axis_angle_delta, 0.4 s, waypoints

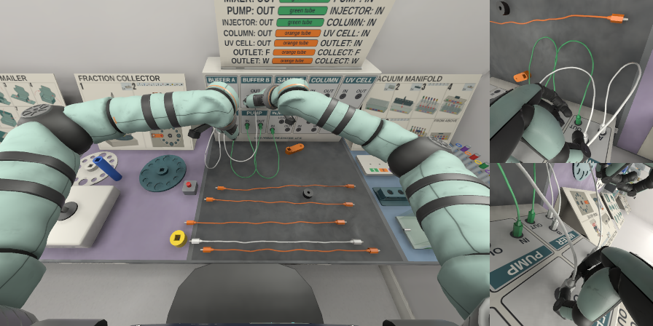R 665 -35 1079, 94 -4 -34, -3 98 -18, 3, tips 17 27 90, 16 48 91, 5 37 53. L 546 80 1033, 71 49 -50, 0 71 70, 13, tips 14 -21 90, 15 -58 91, 6 -37 62. Base. Head 0 46. Camera 124 -1 1389, 62 0 -78, 0 -100 0

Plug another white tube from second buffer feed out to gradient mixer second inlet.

right position: 0.8 -0.2 0.0; rotation: -1.00 0.02 0.01 3.9; gripper: 0.0; thumb: 0.1 2.6 -1.8; index: 0.5 -2.3 -1.8; middle: 0.0 0.0 0.0
left position: 0.0 0.0 0.0; gripper: 1.3; thumb: -0.1 0.0 -0.1; index: 0.0 0.0 0.0; middle: 0.0 0.0 0.0
base: 0.0 0.0 0.0
